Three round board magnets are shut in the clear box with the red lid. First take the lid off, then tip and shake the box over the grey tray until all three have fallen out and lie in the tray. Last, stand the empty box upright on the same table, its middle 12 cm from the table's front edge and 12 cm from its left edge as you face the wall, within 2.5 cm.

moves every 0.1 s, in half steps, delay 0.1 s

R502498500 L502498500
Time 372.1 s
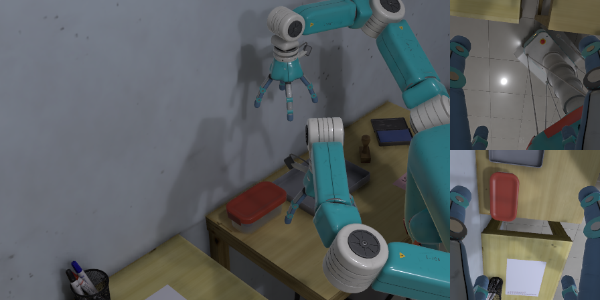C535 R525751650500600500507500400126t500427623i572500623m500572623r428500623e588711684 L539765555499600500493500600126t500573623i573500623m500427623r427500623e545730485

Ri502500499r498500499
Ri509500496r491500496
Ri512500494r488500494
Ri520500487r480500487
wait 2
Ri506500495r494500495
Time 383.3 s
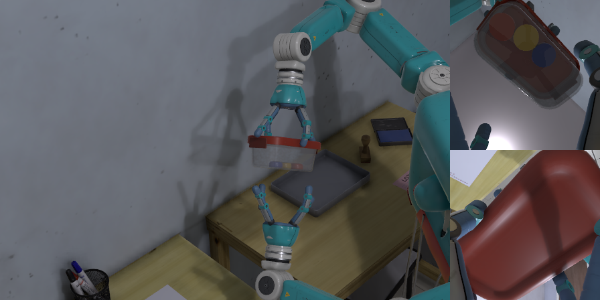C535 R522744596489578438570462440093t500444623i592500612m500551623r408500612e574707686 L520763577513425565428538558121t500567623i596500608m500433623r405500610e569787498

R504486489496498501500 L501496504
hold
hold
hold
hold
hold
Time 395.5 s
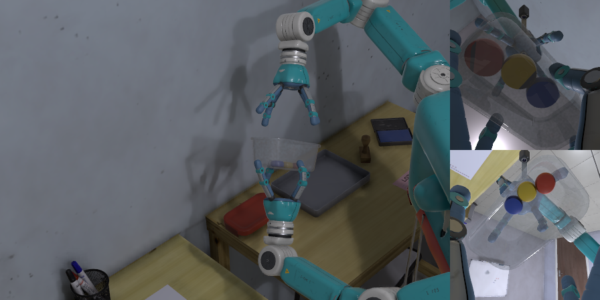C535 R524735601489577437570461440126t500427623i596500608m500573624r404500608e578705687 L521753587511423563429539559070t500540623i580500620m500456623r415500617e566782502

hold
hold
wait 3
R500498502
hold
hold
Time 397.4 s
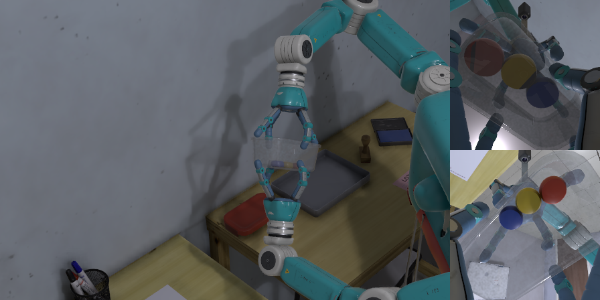C535 R522744593489577437570461440087t500447623i596500608m500547623r404500608e572707685 L521753587511423563429539559070t500540623i580500620m500456623r415500617e566782502

Rt500515499i496500503m500477495r504500503
Rt500528496i495500504m500463488r505500504
Rt500532495i495500504m500460486r505500504
R502496500t500534493i495500504m500458483r505500504
Rt500535492i495500504r505500504
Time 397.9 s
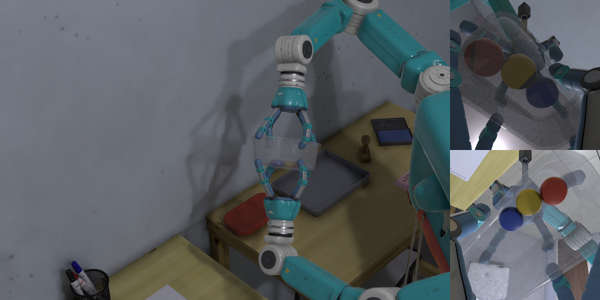C535 R522745593488577437570462440081t500448623i592500612m500543623r408500612e572707685 L521753587511424563429539559070t500539623i580500620m500456623r415500617e566783502

R502494500498498500500i495500504r505500504
Rt500533493m500458483
hold
Lt500471489i496500502m500544483r506500503
hold
Lt500477493i497500501m500534490r504500502
Lt500492499i499500500m500513499r501500501
L500502498t500501500i501500500m500499500r500500501
Lt500503500i500500501m500499500r500500501
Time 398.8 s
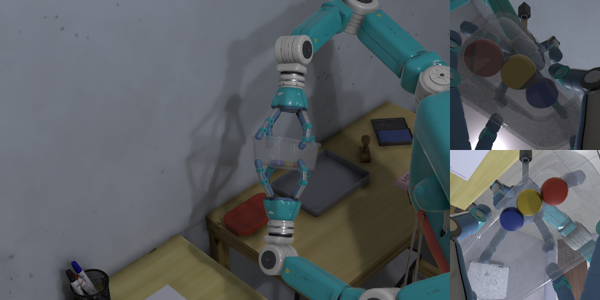C535 R522744593489577437571462441081t500449623i592500612m500543622r408500613e572707685 L521753587511423563429539559072t500539623i580500619m500454624r414500616e566782502

R503494504 L501504496t500504500i500500501m500498499r501500500
R506486511 L500510488t500505500i499500500m500498500
R508476523 L499520478t500513500i505500496m500490499r499500499
R513472541506502499500 L503528465t500520500i509500494m500482500r495500496
R519478556512504496500 L507528452t500526500i513500491m500478500r489500491
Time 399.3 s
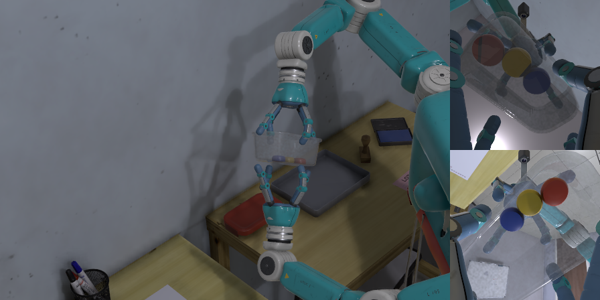C535 R523741597489577437571462441079t500450622i593500611m500543623r407500612e576706687 L520757583511423563429539559090t500550623i583500618m500447623r417500619e567784500

R527506567519506493500i495500504m500457483r505500504 L511514440t500517501i510500492r487500490
R532538572527508492500 L518500432i507500494
R534556574533510489500t500527494i495500504r505500504 L524492431t500504500r494500495
R536560573533510489500 L526486433t500502499r497500497
R536560573533508489500 L524484435r498500498
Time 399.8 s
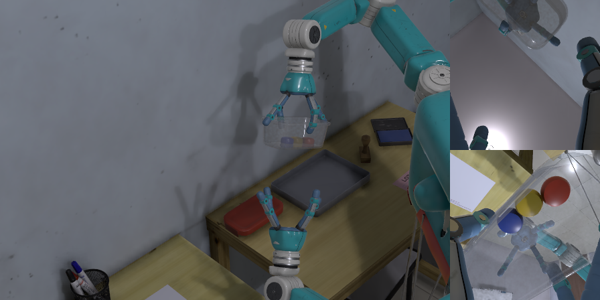C535 R529747614491588454564470430076t500454622i596500609m500543623r405500610e585706691 L524760568511424563429539559126t500572624i595500609m500427623r406500610e571791485

R534560574535508488500 L523486440
R534560574535510488500 L518488450
R534560574533510491500 L512490464
R534562574533508489500 L507494481
R534562574535508488500
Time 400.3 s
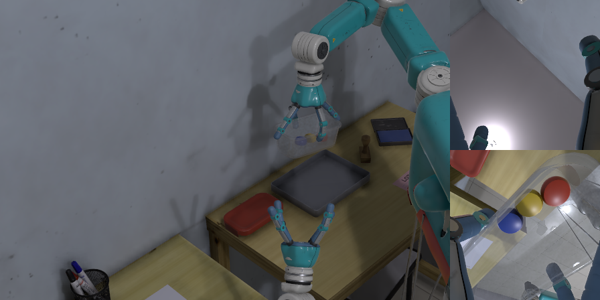C535 R539767637498599487555490417076t500454622i595500609m500543623r405500610e593708694 L529757553511424563429539559126t500573623i596500609m500427623r404500608e576795470

R532560574535510488500
R532560572533510491500
R534560572533510491500
R536562573533510489500
R534562572533508489500
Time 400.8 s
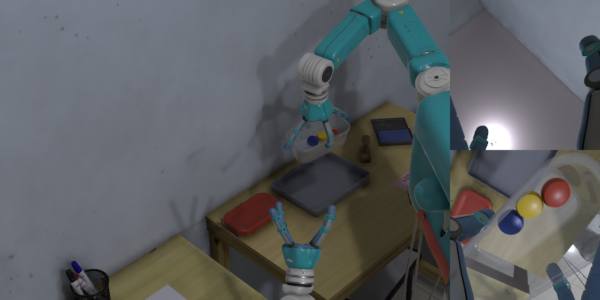C535 R548784658509598518547512413076t500454622i595500609m500543623r405500610e595711695 L529757553511423563429539559126t500573623i596500609m500427623r404500608e576795470

R532562572535508488500
R532560572535510490500e480518499
R534560572533510491500
R529556568529508491500
R528552560527508490500
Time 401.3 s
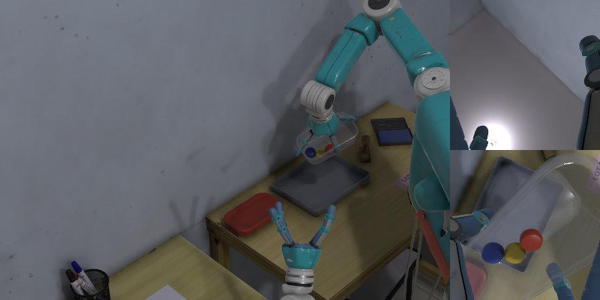C535 R557802679521586546542534416076t500454622i595500609m500543623r405500610e591717696 L529757553511423563429539559126t500573623i596500609m500427623r404500608e576795470

R524542549523506492500
R518532538517504495500
R509516521510502498500
hold
R502496500
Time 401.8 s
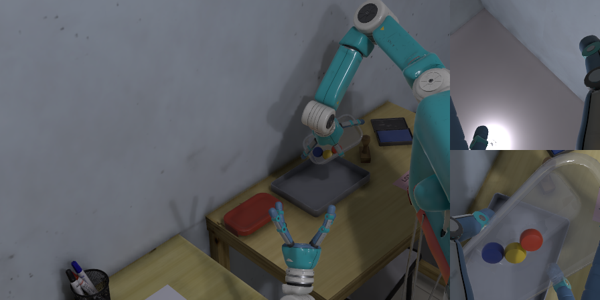C535 R562811689527577558541545421076t500454622i595500609m500543623r405500610e588721695 L529757553511423563429539559126t500573623i596500609m500427623r404500608e576795470

hold
hold
hold
R500502498513500494500
R500506498526500488500
R499512496534500482500
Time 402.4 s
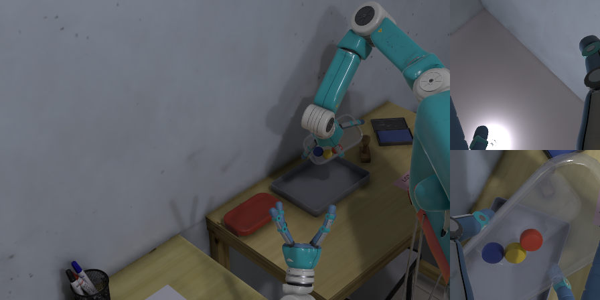C535 R562812689530570565543551426076t500454622i595500609m500543623r405500610e583725694 L529757553511423563429539559126t500573623i596500609m500427623r404500608e576795470

R500516498539502480500
R500518498543502479500e422562458
R500520498543500479500e419554446
R500520498545498479500e419552436
R502520498545500479500e426558429
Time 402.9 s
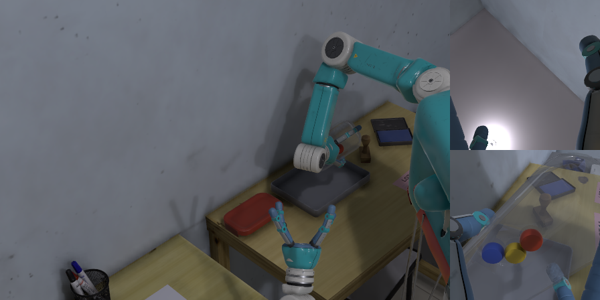C535 R562816689541532586555567449076t500454622i595500609m500543623r405500610e562740681 L529757553511423563429539559126t500573623i596500609m500427623r404500608e576795470

R502520498543500479500e438560427
R500518498541500479500e450560427
R502510500538500482500e461554431
R502504500534500484500e470544436
R502500500528500487500
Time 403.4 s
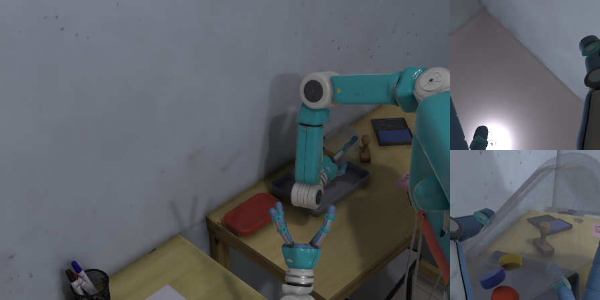C535 R562819689543490590567570476076t500454622i595500609m500543623r405500610e549755662 L529757553511423563429539559126t500573623i596500609m500427623r404500608e576795470

R502498500519500491500e485528460
R502498502498500500500t500527495m500456481
R502496500483500507500
R502496500500500500500
R502500500519500491500e498532472
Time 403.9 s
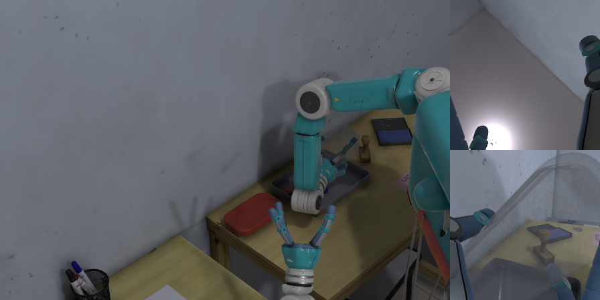C535 R562819689542486589568570479076t500454622i595500609m500543623r405500610e547756658 L529757553511423563429538559126t500573623i596500609m500427623r404500608e576795470

R502500500506500497500
R500496500485500506500
R502496500496500503500
R502498500517500493500
R502500500519500491500
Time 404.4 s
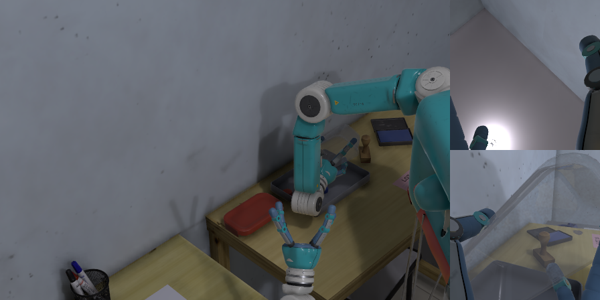C535 R562819689542482589569570481076t500454622i595500609m500543623r405500610e547756657 L529757553511423563429538559126t500573623i596500609m500427623r404500608e576794470

hold
hold
hold
hold
R500496500492500503500
R502496500485500506500
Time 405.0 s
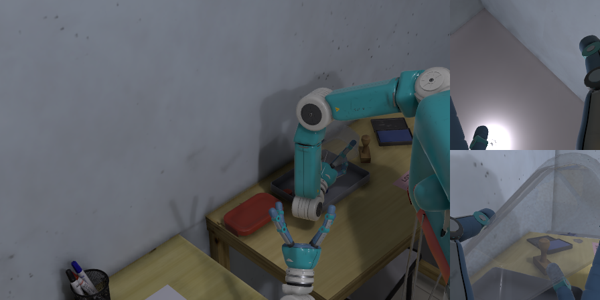C535 R562819689541476588571569485076t500454622i595500609m500543623r405500610e547760655 L529757553511423563429539559126t500573623i596500609m500427623r404500608e576794470

R502496500480500511500
R500496500476500512500
R500492500472500515500t500526495m500457482
R502490500470500515500
R502486500466500518500
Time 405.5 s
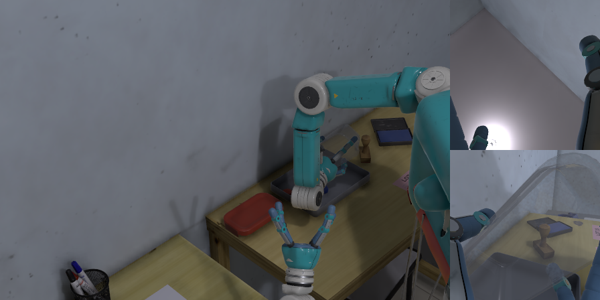C535 R562819689543501591564571469076t500454622i595500609m500544623r405500610e547747662 L529757553511423563429539559126t500573623i596500609m500427623r404500608e576794470

R502484500466500518500
R502482500466500516500
R502482502466502516500e539440555
R502482502466502518500e555448564
R502482502466500518500e565460563
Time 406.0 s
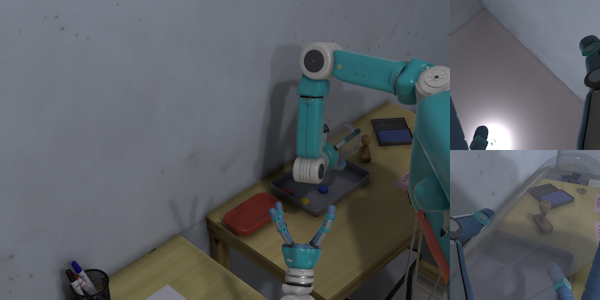C535 R562817689541533585554566449076t500454622i595500609m500544623r405500610e552733672 L529757553511423563429539559126t500573623i596500609m500427623r404500608e576795470

R502482502466500518500e573460561
R502482502466500516500e578464556
R502482502466500516500
R502484500466498518500
R498486488466498518500 L502496500
